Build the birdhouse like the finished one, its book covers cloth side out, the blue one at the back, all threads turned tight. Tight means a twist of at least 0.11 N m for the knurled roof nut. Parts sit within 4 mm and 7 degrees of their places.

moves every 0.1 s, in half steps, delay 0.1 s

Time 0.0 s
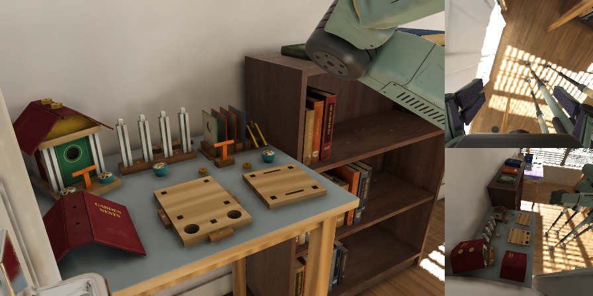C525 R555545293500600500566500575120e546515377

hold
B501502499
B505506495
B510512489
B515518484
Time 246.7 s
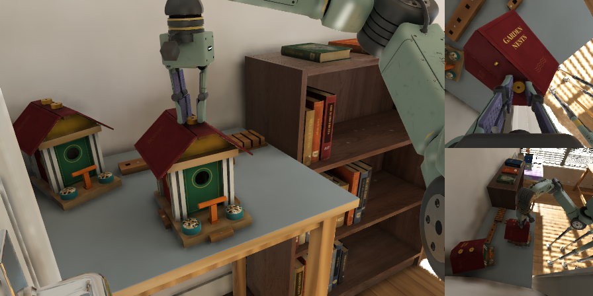C525 R484550405500600500594500466022e571512397

R500500500500554500500
R500500500500552500500e499498498
R500500500500552500500e497510505
R500500500500554500500
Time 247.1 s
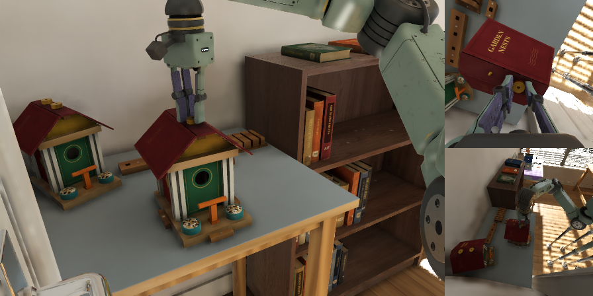C525 R484550405500600500570500429022e571513398

R500500500500554500500
R500500500500550500500
R500500500500496500500
hold
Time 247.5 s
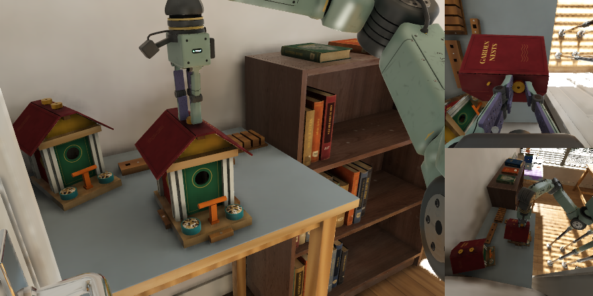C525 R484550405499600500543500410022e571512397

hold
hold
hold
R500500500500510500500
R500500500500520500500
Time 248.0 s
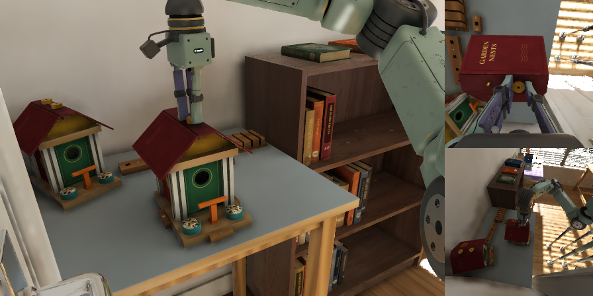C525 R484550405499600500551500414022e571513398

R500500500500516500500
hold
hold
hold
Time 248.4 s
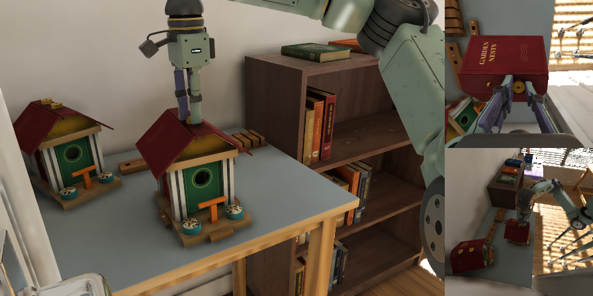C525 R484550405499600500544500410022e571512397

hold
R500500500500500500500
R499500498500498500500
hold
hold
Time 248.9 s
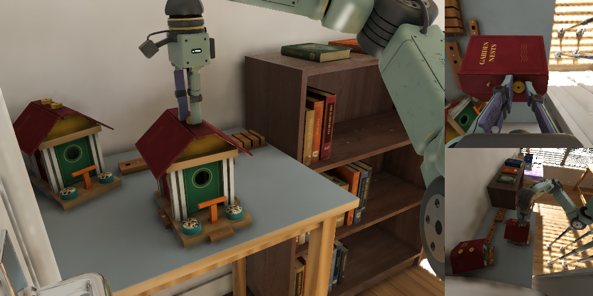C525 R484550405500600500544500410022e571512398

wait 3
R500498500500500500520
hold
R500496500
R500496500
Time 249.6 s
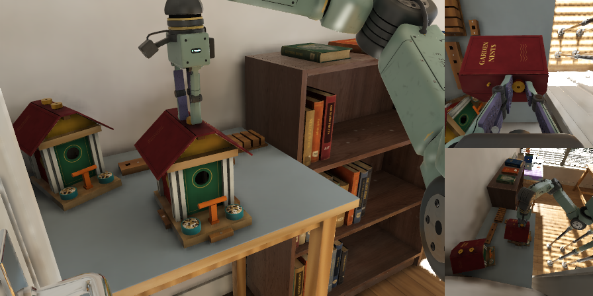C525 R484549405500600500545500410030e571512397

R500488500e499488493
R500478503500496500500
R501472510500470500500
R500474518502442499500
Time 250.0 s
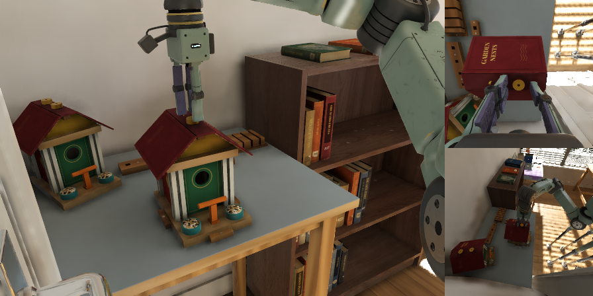C525 R484546405500600500548500412042e570511397

R498484525502424499500
R498492528502414499500e484520512
R499498530503412497500e489518509
R499500530504410499500e488520510
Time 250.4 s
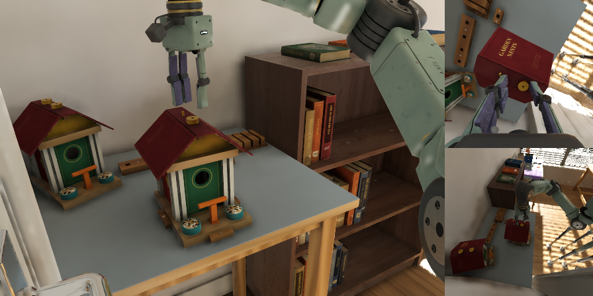C525 R484543410500600501583500444042e567514399

R498502528503410500500e491524511
R498502528503410500500e491522511
R499502530503410500500e494518508
R499502530503410500500e502500499
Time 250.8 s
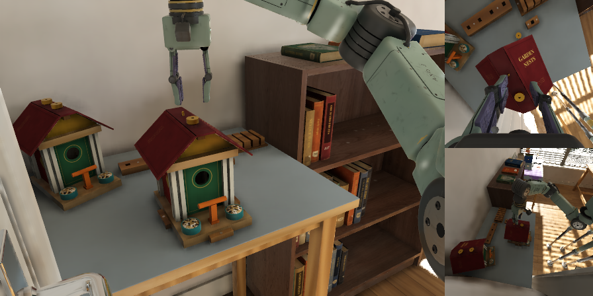C525 R483543417499600503599501516042e565520401

R499502530503410500500e503496497
R499502530504410502500e500506503
R499504527503412503500e497518508
R498504528501410502500e497516505
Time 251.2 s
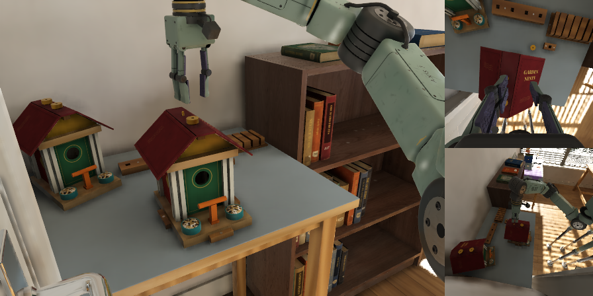C525 R483544423496600503568501573042e565521402

R498504528501412502500e497498500
R498506528501410502500e497500500
R499506527503412503500e493510504
R498510528503410503500e487518506
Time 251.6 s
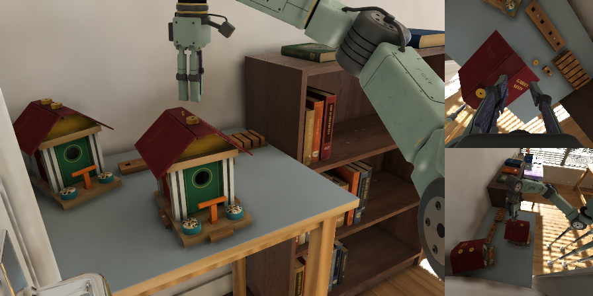C525 R483544429494600500518501598042e564521402

R498512528500410503500e490504501
R499514527500410503500e489498499
R499516527500412503500e483506502
R498520528500410503500e474516504
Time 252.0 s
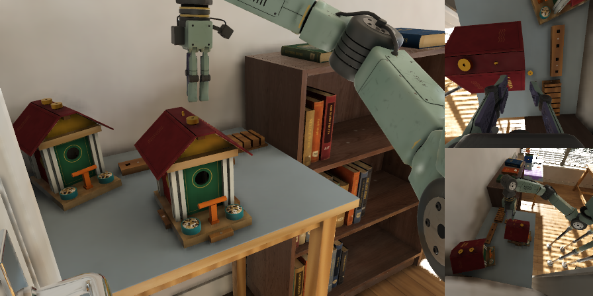C525 R483547434493600496454501589042e562523402

R499526530498408501500e474512501
R501528528498412501500e476500497
R499528527498412501500e473502497
R499530527498412501500e467512499
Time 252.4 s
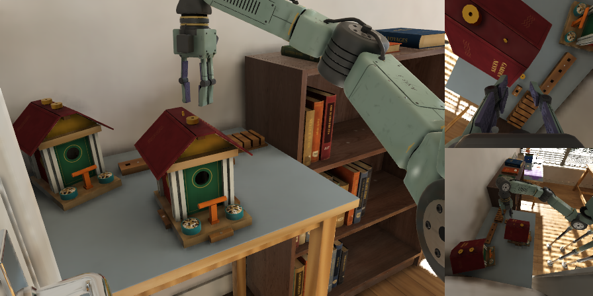C525 R483553441497599490406500535042e555525402

R499536527500418500500e472520501
R500542524500424500500e477520501
R500550521500432500500
R499558520500442500500
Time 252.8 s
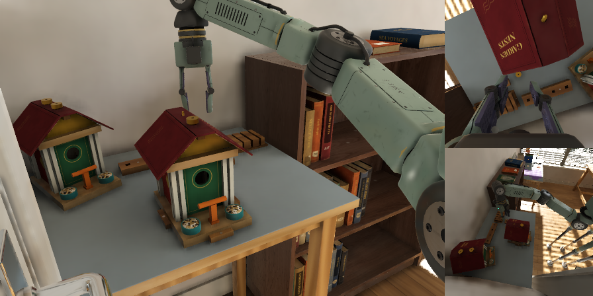C525 R483561447503599489403500477042e549530403

R501562513500462500500e504518507
R500566506500480500500e514514507
R501560502e516518510
R500560500
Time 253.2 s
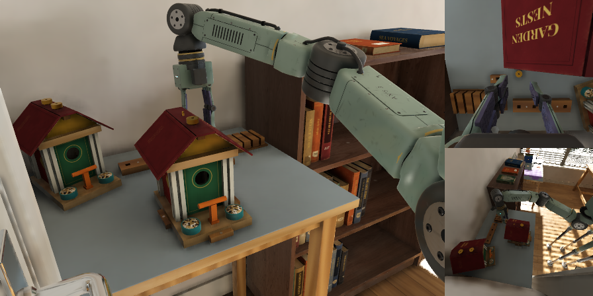C525 R483574449506599489411500454042e551534404

R500562500
R500562500
R500560500
R500556500e508526506
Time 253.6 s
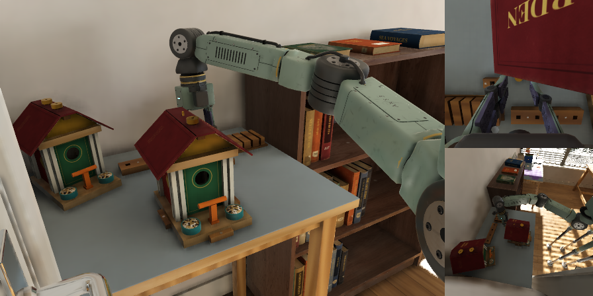C525 R483587449506599489411500454042e554542406

R500546500e508520503
R500530500e507512502
R502516499
hold
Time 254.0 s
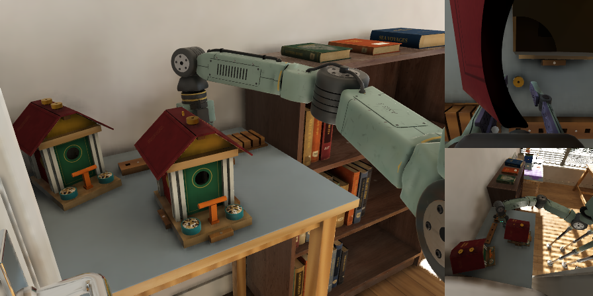C525 R483596449506599489411500454043e555544407

hold
R498498501
hold
hold
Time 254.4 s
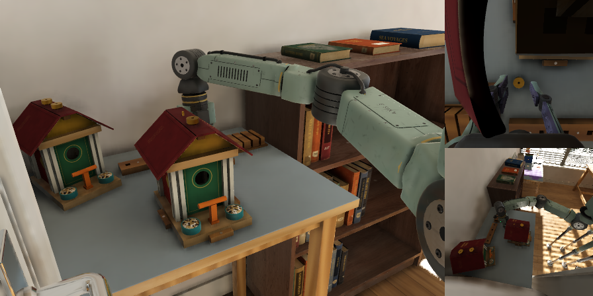C525 R483596449506599489411500454043e555545407

hold
R500508500
R500516500
R501526502
R500530500
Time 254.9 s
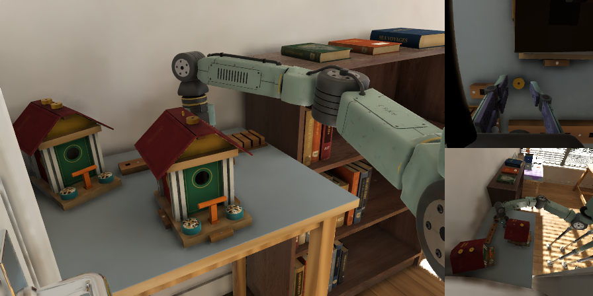C525 R483599449506599490411500454042e555546407

R500520500
R500506500
hold
hold
hold
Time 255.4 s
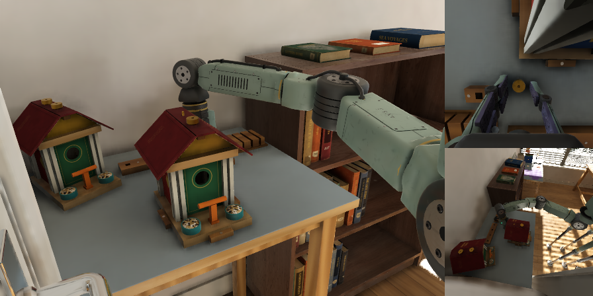C525 R483602449506599489411500454043e555548407

R500500500500500500460
R500500500500500500460
R500500500500500500460
R500500500500500500464
hold
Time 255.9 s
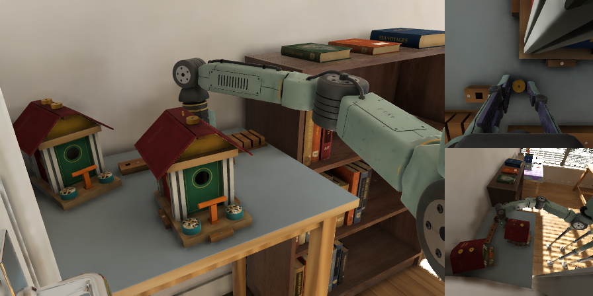C525 R483602449506599489411500454024e555548407

hold
hold
hold
R500498500
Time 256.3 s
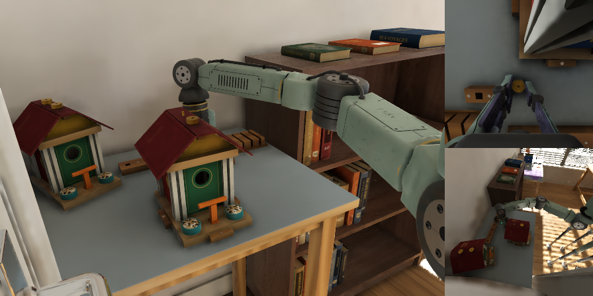C525 R483602449506599489411500454023e555548407

R500494500
R500474500
R500442500
R500410500e488450492
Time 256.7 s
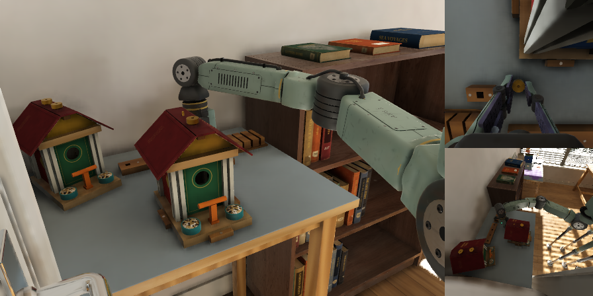C525 R483600449506599489411500454022e555547407

R499388498e481438487
R499376498e473434484
R500376497e467436481
R500374497e462438475
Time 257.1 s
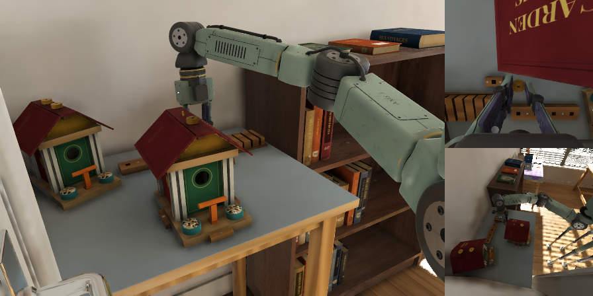C525 R483578449505599490411500454022e552535404

R499378493499498498500e453438467
R496390474499494498500e470434465
R493408440500486500500e507434475
R491436410502480499500e539448484
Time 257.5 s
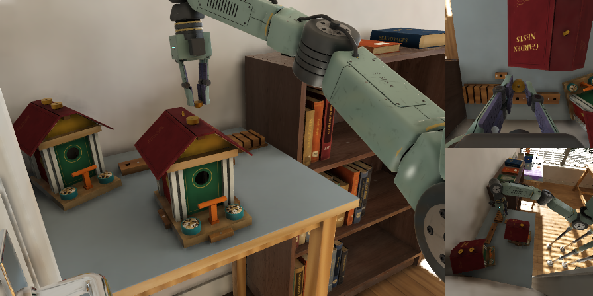C525 R482549445506599489413500451022e545518397

R489462390500474500500e550464494
R488486394497476500500e541482499
R490502409497480500500e531492502
R493514437497486500500e520500504
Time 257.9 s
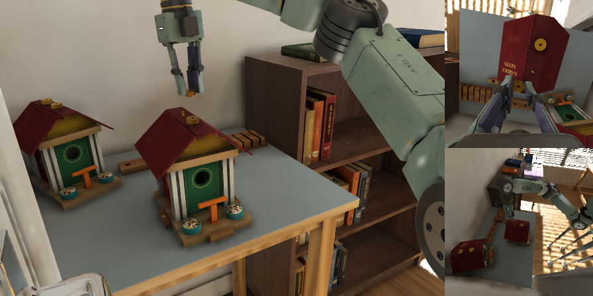C525 R480542426508599492421501438022e553512396

R497520469
R498518489497498500500
R500510497
hold
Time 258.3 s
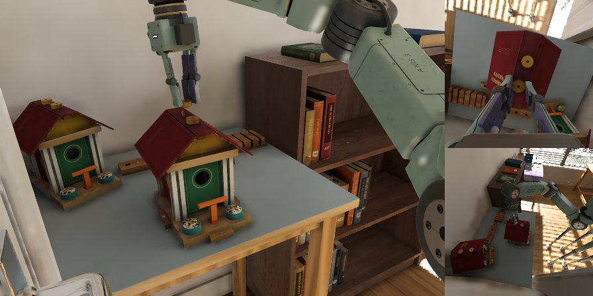C525 R479545417508599491425500433022e556513397

hold
hold
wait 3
R497502503
R494504505
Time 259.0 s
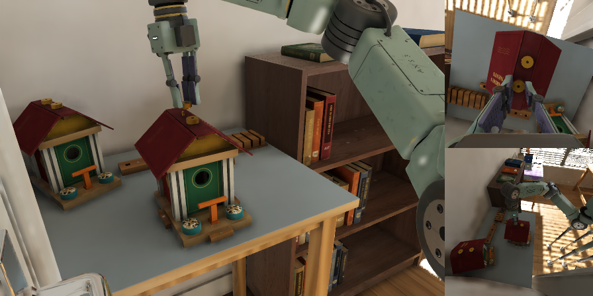C525 R479545417508599491426500433022e556513397

R492506507
R495506507
R495506507
R492506507
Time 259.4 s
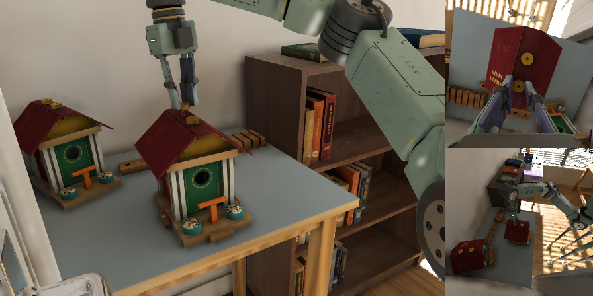C525 R478546418509599491426500433022e554514397

R492508507
R497510503
R500510500
R500510500
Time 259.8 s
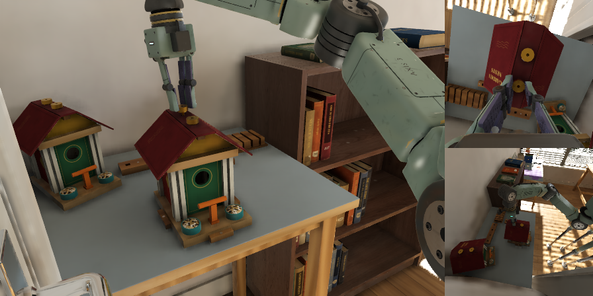C525 R477548419509599491426500433022e553515398

R500512500
R500500500
hold
hold
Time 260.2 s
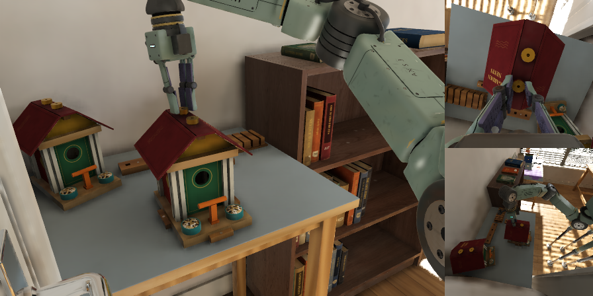C525 R477549419508599491426500433022e553516398

hold
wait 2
R500500500500500500513
hold
hold
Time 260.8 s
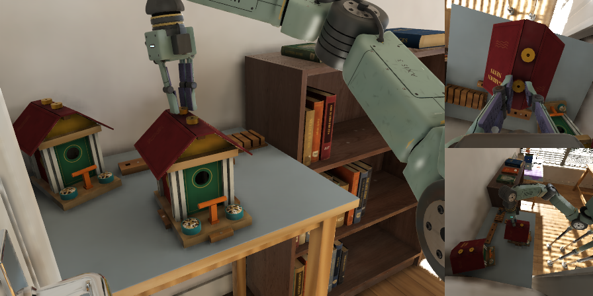C525 R477549419508599491426500433024e554516398

hold
hold
R500500500503488503500
R502500499505474506500
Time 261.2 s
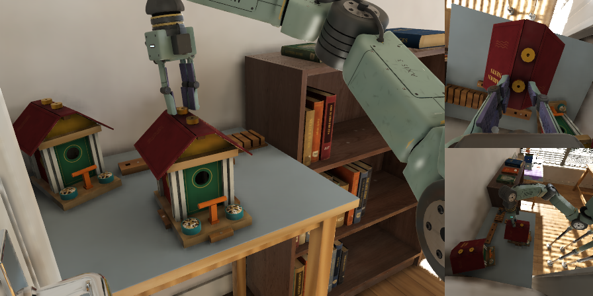C525 R477549419508599491426500433036e554516398

R502500499507466508500
R503500500508464509500e524500503
R502500499506462510500
R503500497505462509500
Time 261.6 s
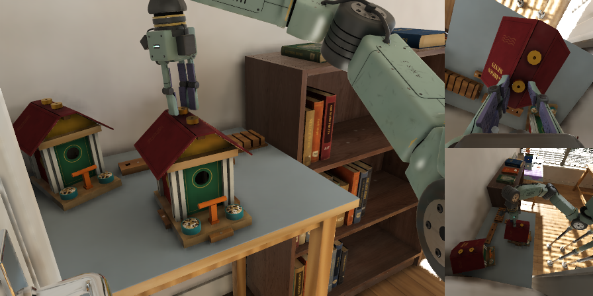C525 R477549419504600498445500416036e559517399

R502500499502474506500
hold
hold
R500500500500550500464e505486493
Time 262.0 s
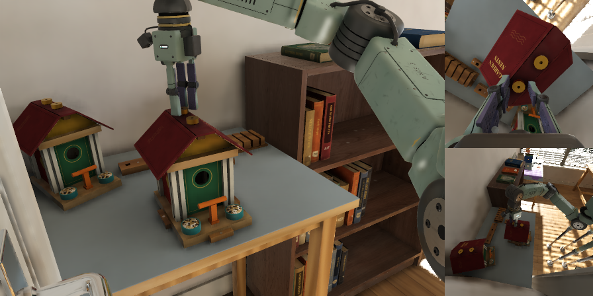C525 R477549419500600500459500409036e560518400

R500502500500600500500
R500500500500618500500e508472488
R500500500500620500500
R500498500500624500500e503490495
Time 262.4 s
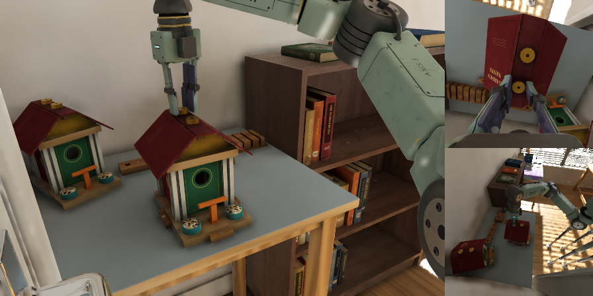C525 R477550419500600500411500455023e562513398

R500498500500622500500
R500500500500620500500e500500500
R500500500500622500500
R500500500500622500500e499498498
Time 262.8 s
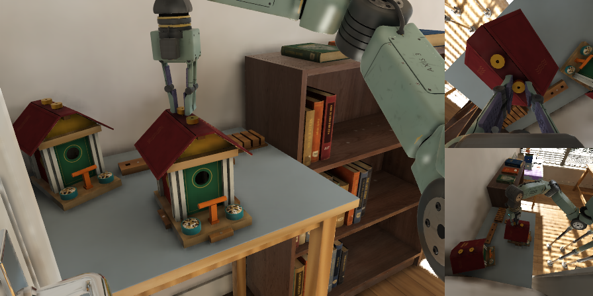C525 R477550419500600500405500531022e562513398

R500500500500622500500e498502501
R500500500500624500500
R499500498500620500500e498500501
R499500498500624500500
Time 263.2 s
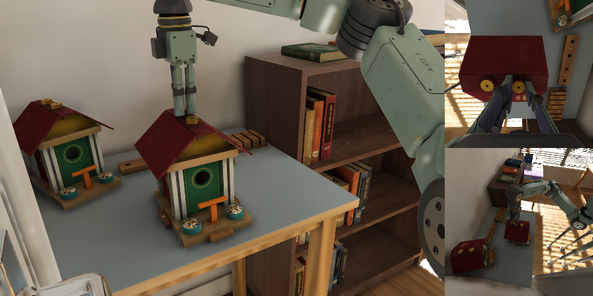C525 R477550419500600500476500597022e562512397

R500500500500622500500e497506503
R500500500500624500500
R500500500500624500500e498504501
R500500500500622500500
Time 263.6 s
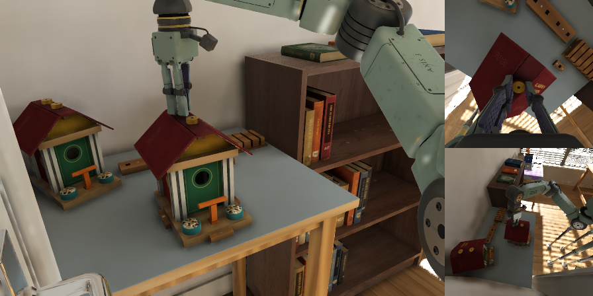C525 R477550419500600500560500580022e562513397

R500500500498624501500e501502502
R500500500498622501500
R500500500500624500500e502498499
R500500500500624500500e498504501
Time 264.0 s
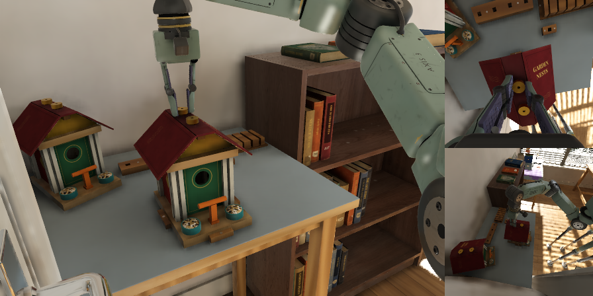C525 R477550419500600500600500502022e562512397

R500500500500622500500
R500500500500622500500e501502502
R500500500500622500500
R500500500500622500500
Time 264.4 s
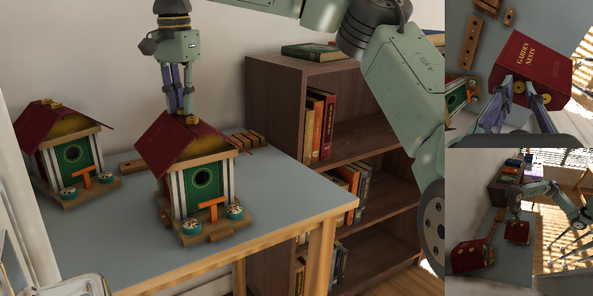C525 R477550419500600500564500424022e562512397

R500500500500614500500
R500500500500572500500e504482489
R500500500500526500500
hold
